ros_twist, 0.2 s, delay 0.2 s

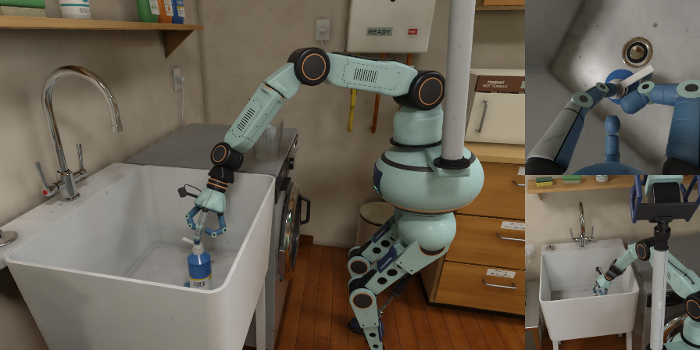R 578 396 741, 23 50 -84, 11 -87 -49, 10, tips 0 -1 147, 17 10 109, -16 9 108. Camera 217 1165 1290, 20 -90 -39, -98 -21 0

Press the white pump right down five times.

twist: {linear: {x: 0.001, y: -0.003, z: 0.107}, angular: {x: 0.00, y: 0.00, z: 0.00}}
gripper: {position: 0.009}
thumb: {thumb_x: 0.000, thumb_y: 0.000, thumb_z: 0.000}
index: {index_x: 0.000, index_y: 0.000, index_z: 0.000}
middle: {middle_x: 0.000, middle_y: 0.000, middle_z: 0.000}
